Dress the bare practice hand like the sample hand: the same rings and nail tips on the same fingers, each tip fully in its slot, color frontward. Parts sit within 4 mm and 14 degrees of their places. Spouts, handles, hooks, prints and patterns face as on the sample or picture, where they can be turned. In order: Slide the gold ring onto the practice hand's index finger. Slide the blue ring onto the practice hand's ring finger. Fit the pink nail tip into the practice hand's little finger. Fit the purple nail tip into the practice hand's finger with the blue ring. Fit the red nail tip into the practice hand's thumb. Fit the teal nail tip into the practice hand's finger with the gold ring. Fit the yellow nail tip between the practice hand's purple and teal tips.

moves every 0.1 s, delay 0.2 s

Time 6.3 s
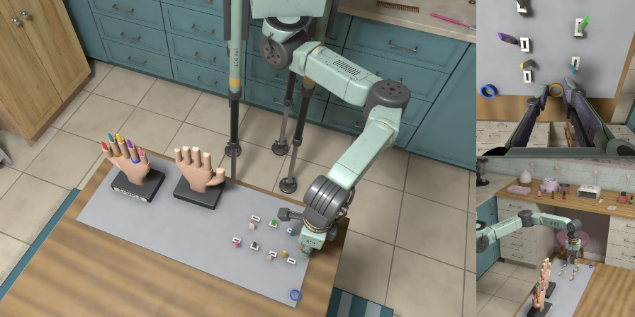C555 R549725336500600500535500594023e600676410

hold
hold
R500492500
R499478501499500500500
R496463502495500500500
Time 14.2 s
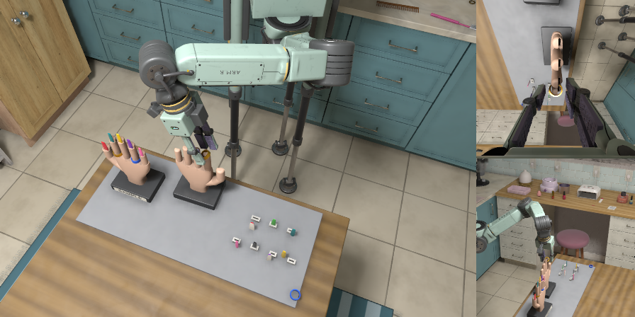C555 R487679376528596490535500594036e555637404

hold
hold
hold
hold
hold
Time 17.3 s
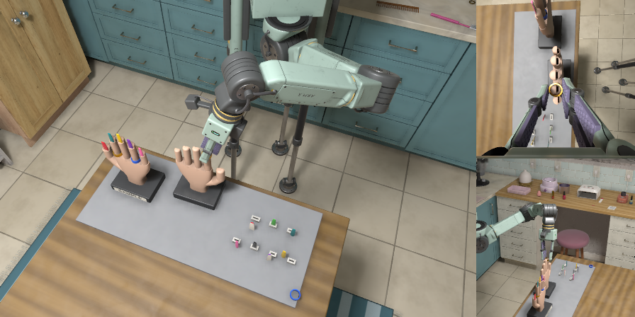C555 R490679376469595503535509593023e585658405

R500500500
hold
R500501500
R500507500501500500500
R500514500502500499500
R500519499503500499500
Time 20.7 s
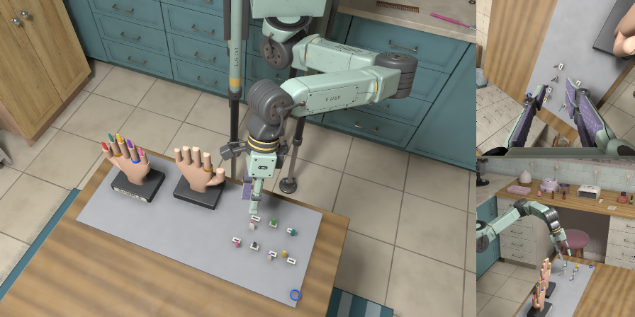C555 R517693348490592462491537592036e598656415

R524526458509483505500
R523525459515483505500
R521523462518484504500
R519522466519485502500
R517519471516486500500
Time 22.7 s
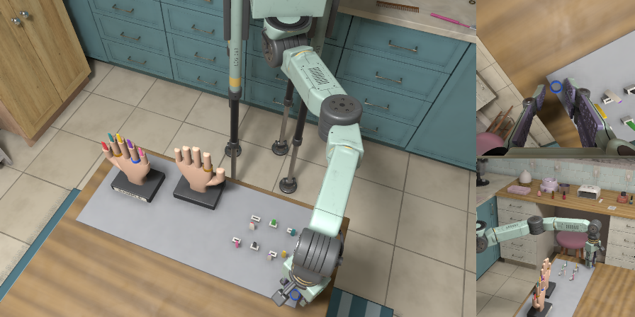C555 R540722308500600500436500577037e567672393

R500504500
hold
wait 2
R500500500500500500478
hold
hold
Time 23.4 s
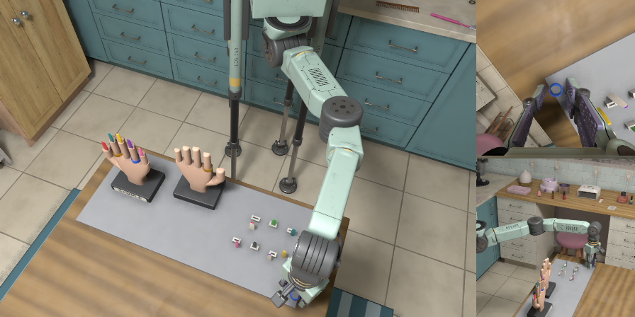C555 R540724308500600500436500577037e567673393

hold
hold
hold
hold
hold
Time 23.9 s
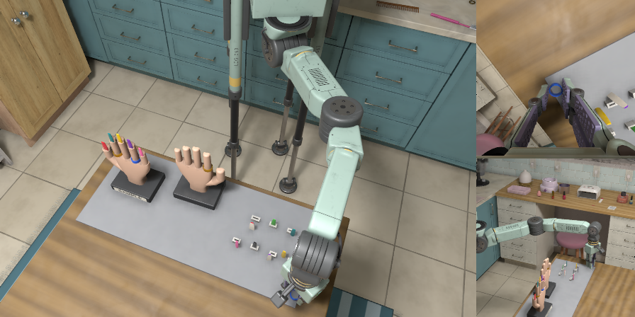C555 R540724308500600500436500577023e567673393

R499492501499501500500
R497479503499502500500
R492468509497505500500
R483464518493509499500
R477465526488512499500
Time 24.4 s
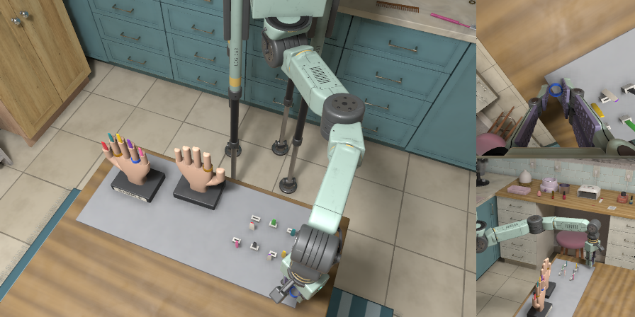C555 R539719309499600499438501578023e568671394

R473467529485513500500
R472468531484514500500e534485523
R471470531484514500500e527488520
R471470531486513500500
R471469531488513500500
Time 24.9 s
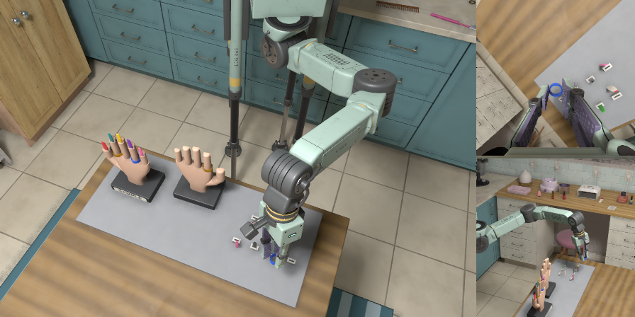C555 R525700324498596473458524587023e585660404

R471469531491514499500
R471470531495514498500e499494502
R471470531499514498500e491500494
R471471531503513497500e485494493
R471471532507513496500
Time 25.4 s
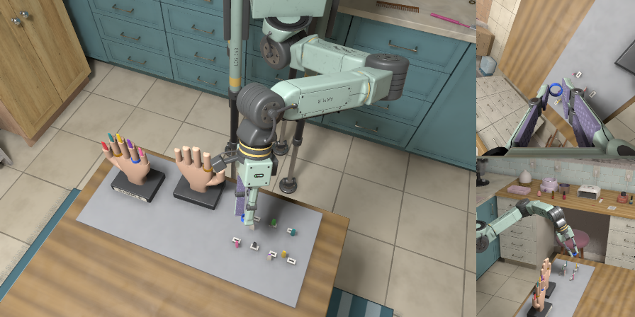C555 R510683341491590457481541589023e591654410

R470471534510513495500
R470476534512513494500
R469481535514513493500
R469488535514513493500
R472496533513511494500
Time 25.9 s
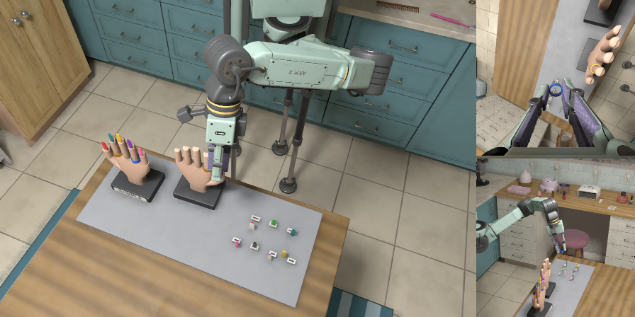C555 R494668360490596475508526596023e578646407

R475503530511510495500
R479510525509509495500
R483513519506507497500
R487514515505506498500
R491512511503504499500
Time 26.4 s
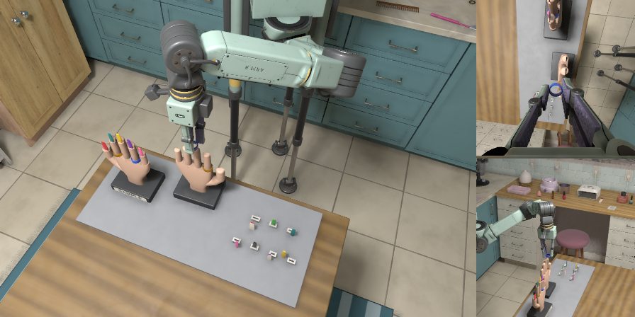C555 R480669376499600496529504596023e561643402

R493510508501503499500
R496507505
R498503502500501500500
hold
hold
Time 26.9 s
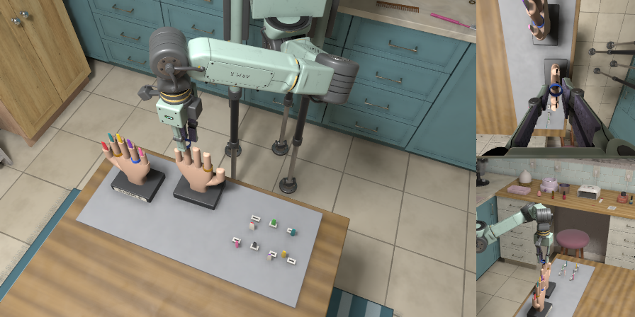C555 R476674381501600499534500594023e558645400

R500502499
R500504499
R500506499501500501500
R500507499
R500509500500500500500
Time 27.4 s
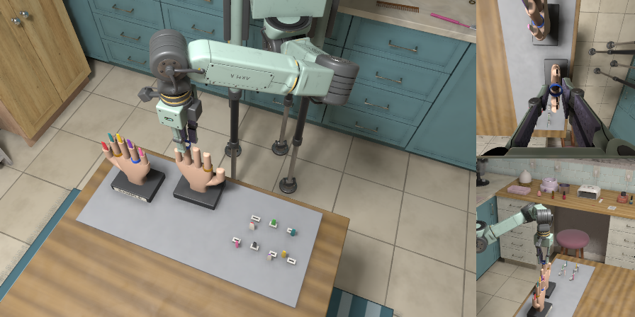C555 R476675381500600500535500594023e558646400

R500512500
R500517500
R500520500
R500521500
R500520500
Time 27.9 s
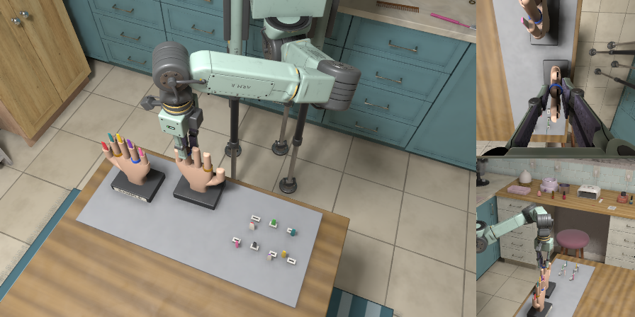C555 R476682381500600500535500594023e560649399

R500516500
R500513500
R500510500
R500507500
hold
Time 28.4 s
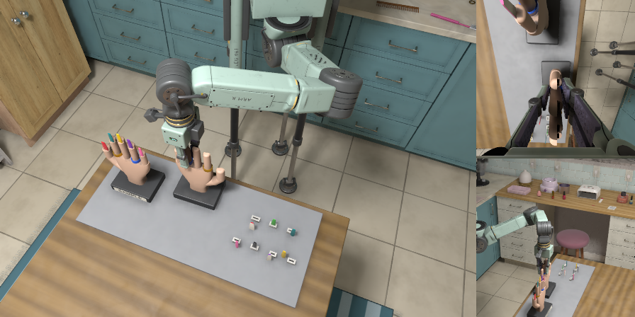C555 R476692381500600500535500594023e561653397

hold
R500503500500500500510
R500503500500500500507
hold
hold
hold
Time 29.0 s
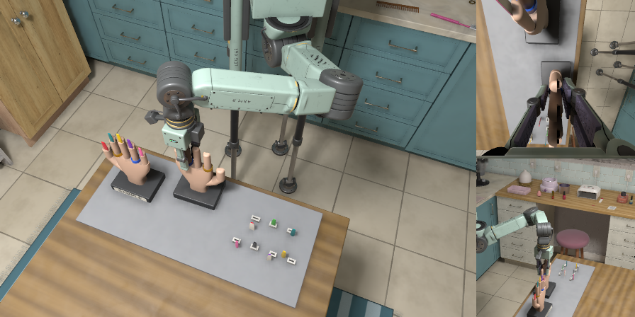C555 R476693381500600500535500594027e562654397

hold
R500484500
R500467500500499500500
R500455500499494501500
R501450498498487502500
R506455491495475505500
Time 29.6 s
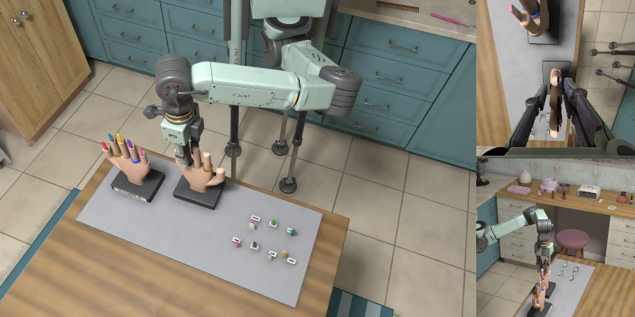C555 R476686381500600500534500594030e561651398

R512465482491464509500
R519478472488459512500e526495510
R522491467487459514500e530508505
R524501463489458516500e533513505
R524508464490458516500e530519502
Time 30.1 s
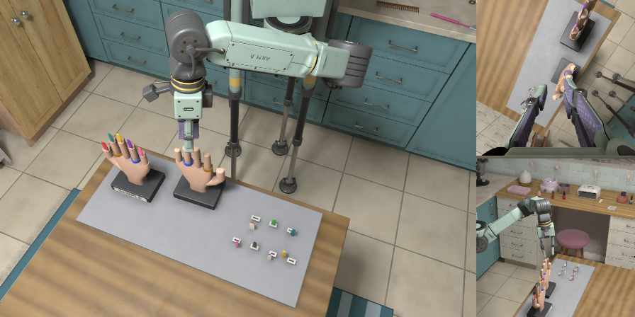C555 R481665373491598485483513598030e566640405

R523517467494458516500e527520502
R522526469498458517500e523516503
R519531473503459516500e516513502
R517535477508458514500e508513498
R516539480513458512500
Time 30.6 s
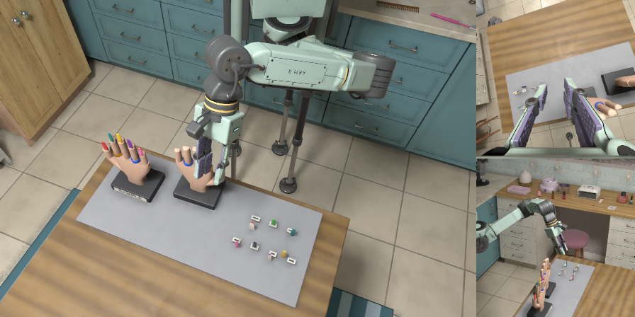C555 R494671354485591461415508552030e581649407

R514539483517458509500
R512538485519459506500
R510537487519460504500
R510535489516463502500
R510532490514466500500e485506491
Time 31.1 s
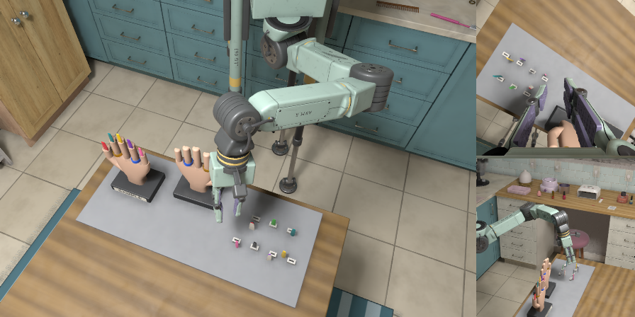C555 R502692343493597477404487475030e580656403

R507526491510472499500
R505521493506478499500
R505516494503485499500
R504512496502490500500
R502506498
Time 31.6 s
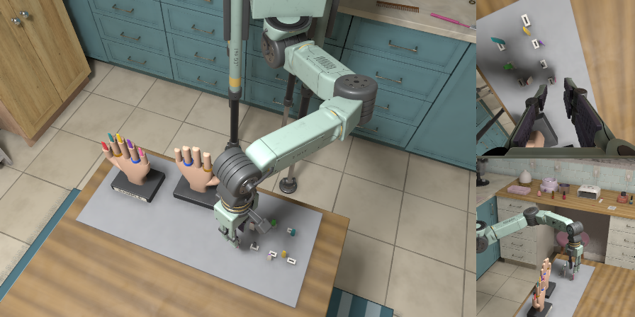C555 R506708338500600499435499424030e573660398

R501502499500499500500
R500500500
hold
R500501500500500500488
R501506499500499500500
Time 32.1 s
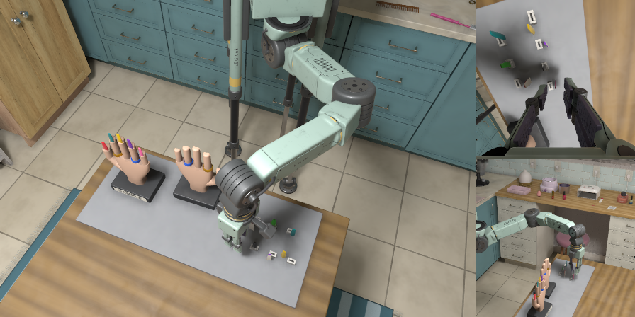C555 R507711337500600500442500419030e572662398

R502512499500498500500
R502513499499498500500
R501511499
R500509500
R500507500
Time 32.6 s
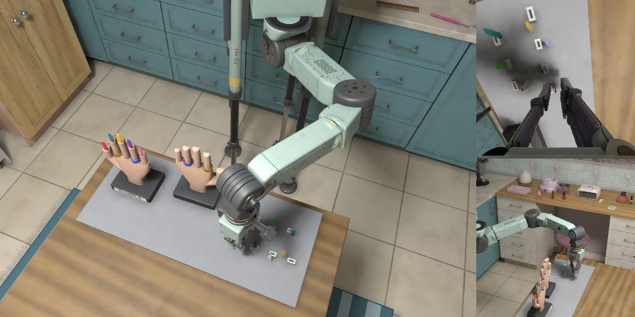C555 R507715337500600500444500417018e573663398

hold
hold
hold
R500500500500500500482
hold
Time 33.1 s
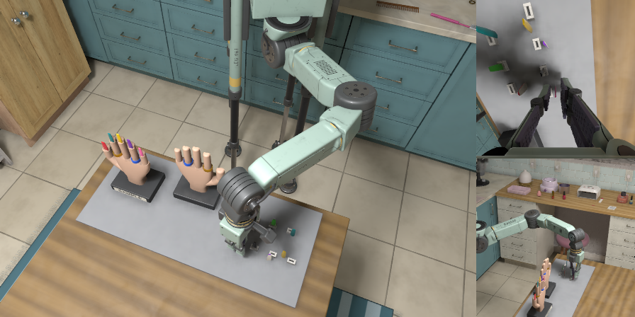C555 R508718337500600500444500417018e574665397

hold
hold
hold
hold
hold
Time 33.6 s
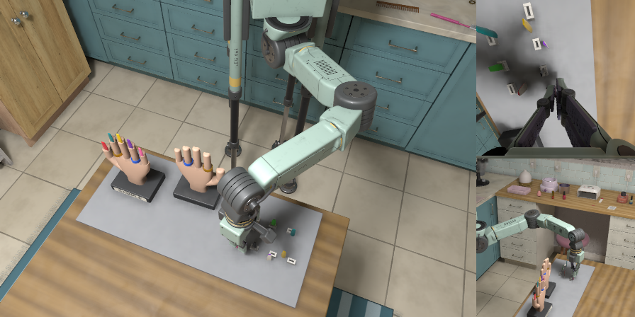C555 R508718337500600500444500417002e574665397

hold
R499492501500502500500
R497479503499507500500
R493470506496518500500
R488469510490531500500
R485472513486538500500
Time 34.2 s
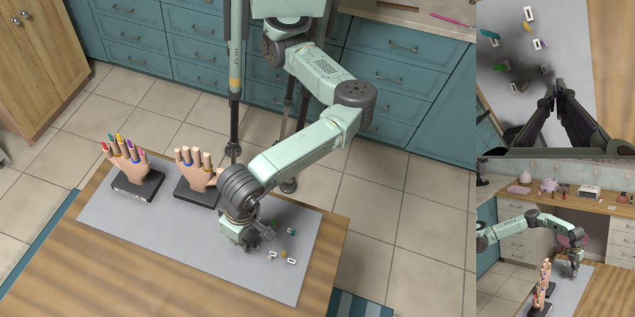C555 R507714337500600499440499420002e574663398

R485474514483540499500
R484477515482540498500
R483478516482539496500e515497509
R481477517483540493500
R480477518486541490500
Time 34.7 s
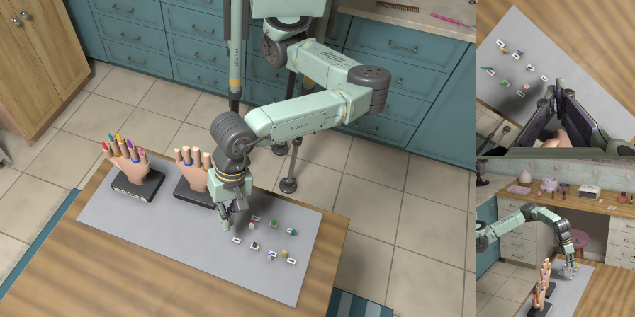C555 R500700343494597477406487470002e581656404

R480478519490541488500
R480479519494541486500
R480480520499540484500e481504488
R480480521503540483500e473506484
R479482521507541483500e466497486
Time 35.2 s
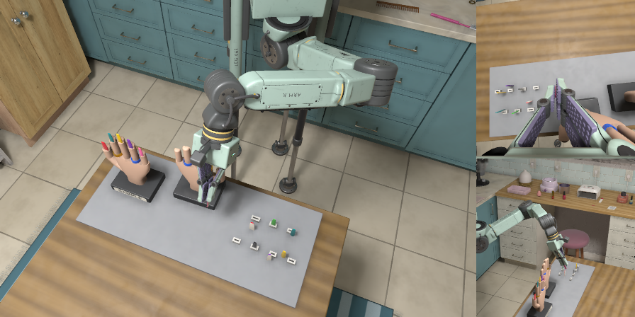C555 R490688353484590460412505547002e582652406

R480482521509540483500
R481482521511540484500e460485494
R481483521512539486500
R483485519511535489500
R485488516508531493500
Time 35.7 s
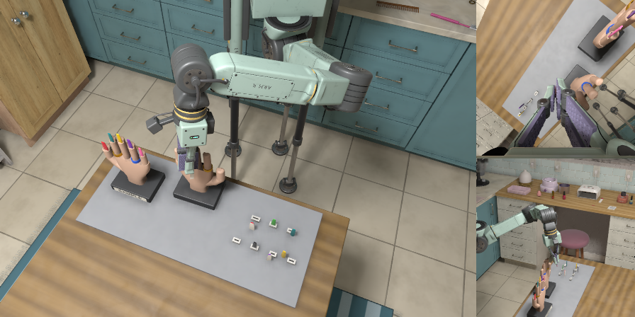C555 R478676366491598484481514597002e564650399

R488491512505524496500
R491493509503515498500
R494495507501509499500
hold
R500499500
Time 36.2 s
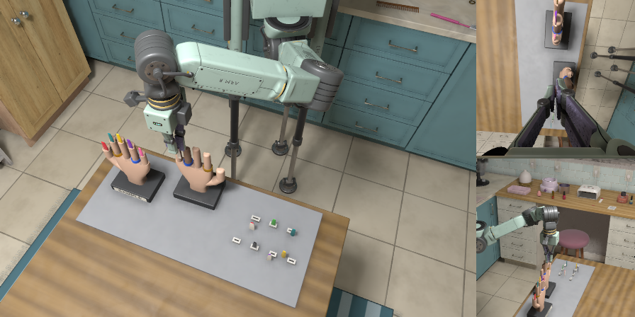C555 R471670373499600500530501595002e549648398

hold
hold
R499503508
R498505516
R498507519
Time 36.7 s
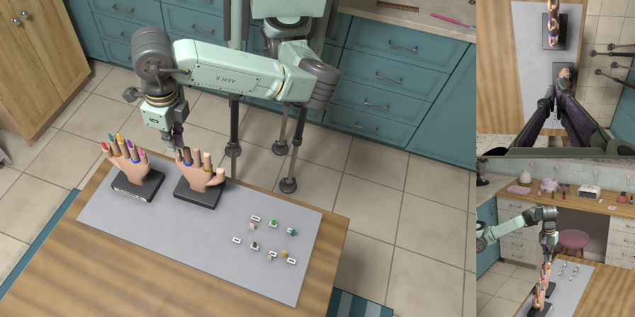C555 R470669375500600500535500594002e548647398

R499508518501500500500
R499510513
R499510508
R499510504
R500508501
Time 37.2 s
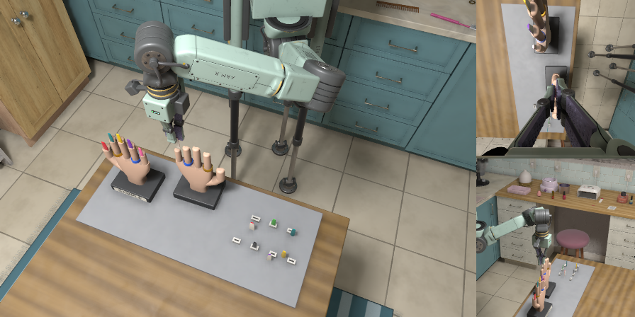C555 R470673383500600500535500594002e551649398

R500505499
R500504498
R500504498
R500504499
R500504500
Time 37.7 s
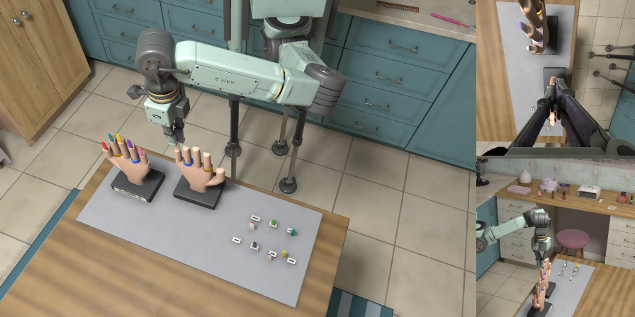C555 R469677384500600500535500594002e551650397

R500505500
hold
hold
R499501499
R499498500
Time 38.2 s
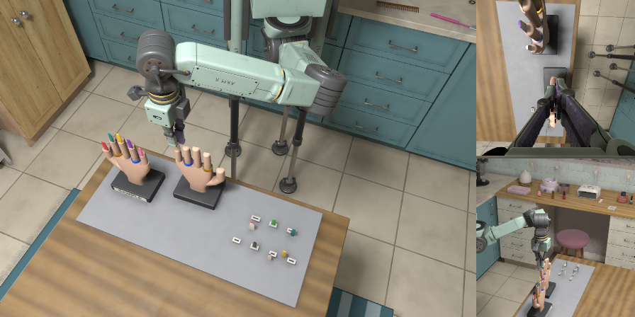C555 R470677384500600500535500594002e552651397

R499497500
R499498500
R499502500
R499504500
R500504500
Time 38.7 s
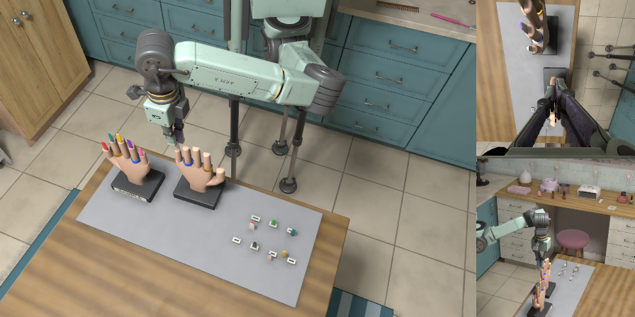C555 R469677384500600500535500594002e551650397

R500504500
R500504500
hold
hold
R500508499
R500512499
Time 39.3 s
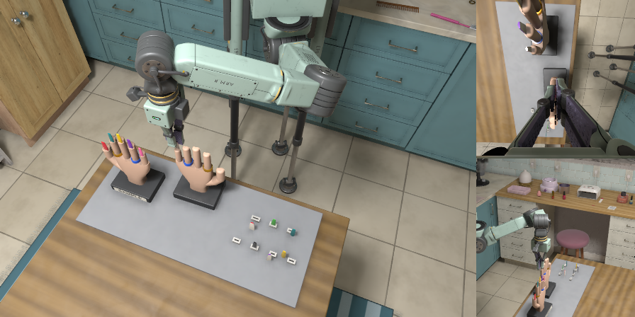C555 R469678384500600500535500594002e551651397

R500511499
R500508499
R500504499
R500501499
hold
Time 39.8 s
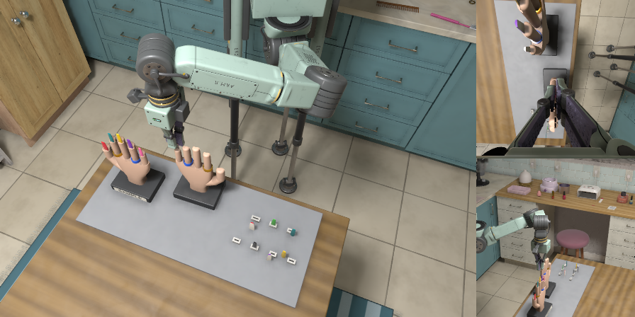C555 R469680384500600500535500594002e552652396

R500500499
hold
hold
R500500500500500500512
hold
hold
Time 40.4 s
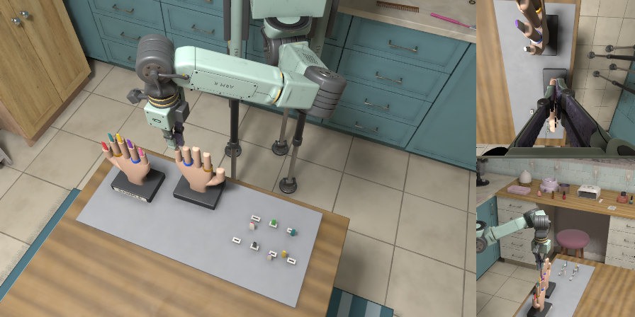C555 R469680384500600501535499594002e552652396

hold
hold
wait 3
R503487497499499501500
R508474492497499503500
R517471483493497506500
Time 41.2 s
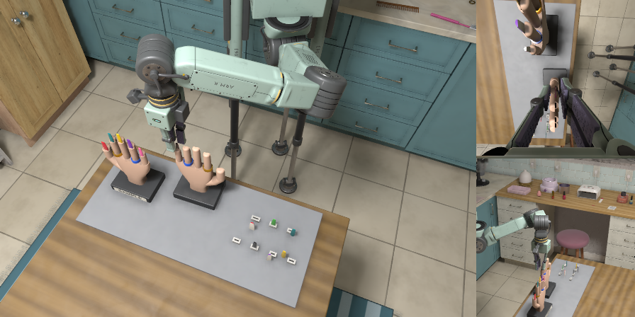C555 R469680384500600501535499594018e552652396

R526478473488496509500
R532496468484495510500
R534512466482495509500
R533521466484495506500
R533526466486494503500e540524508
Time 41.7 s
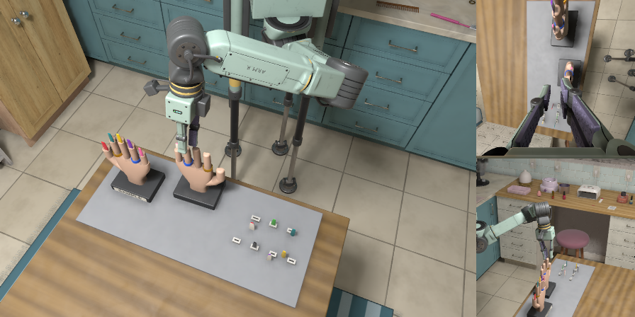C555 R480669373488598483527520594018e566649400

R533529468490494501500
R532529471495495500500
R532529471500495499500
R531530471506495499500
R531531471512495501500
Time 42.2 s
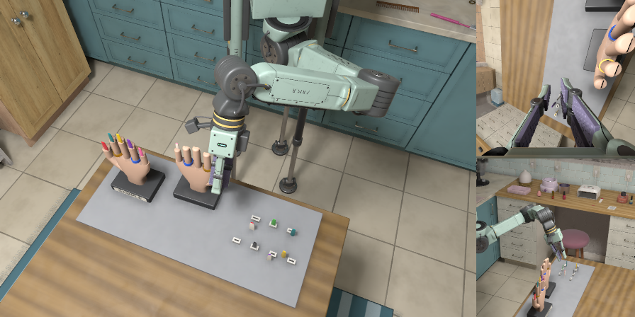C555 R496682357484591461517541590018e587661405

R529529473516496503500
R527526476517497504500
R524524479516498505500
R521521481513498506500
R518518484511498505500
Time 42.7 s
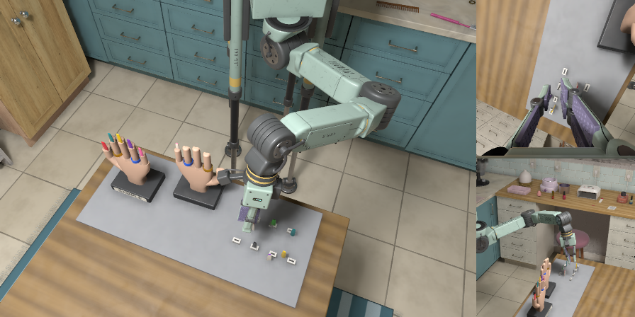C555 R514699340484597481508520598018e590671404

R515515486508499504500
R512513488505499503500
R510510490503499502500
R507506493501499501500
R504503497
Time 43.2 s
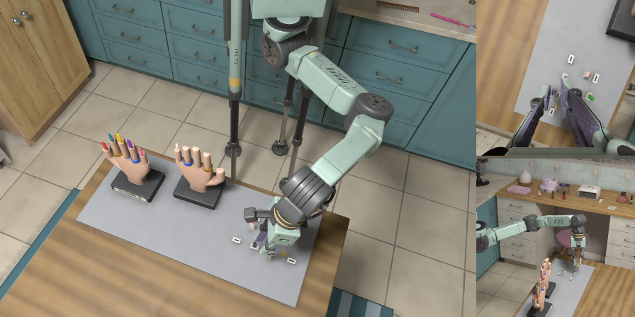C555 R523709331476597500505501600018e587678401

hold
hold
hold
R500506500500499500500
R500513500
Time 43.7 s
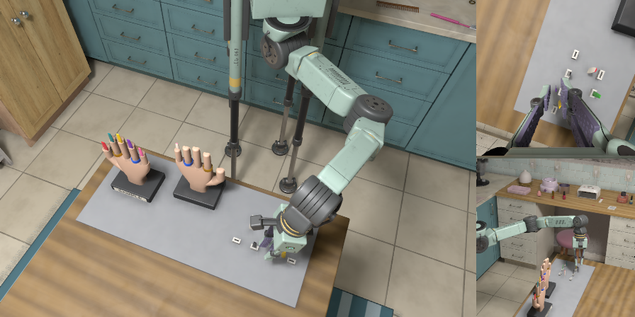C555 R525711329475597501504500600018e587679401

R500514501500499500500
R500512501500499500500
R500509500
R500506500
R500503500
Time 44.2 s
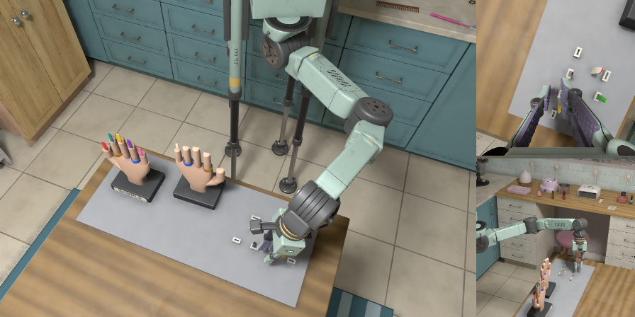C555 R525717329475597500502500600018e588682401

hold
R500500500
hold
R500500500500500500482
hold
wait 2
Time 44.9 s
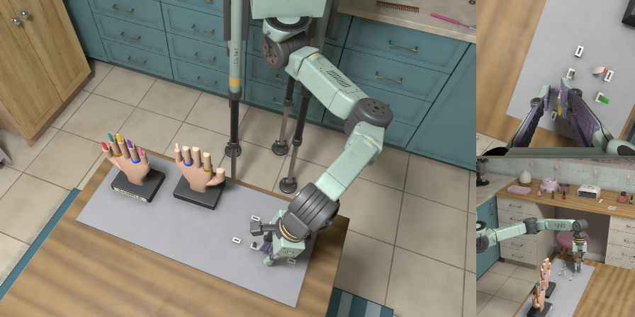C555 R525718329474597500502500600018e589683401

hold
hold
R500498500
R498486502
R496473505498501499500
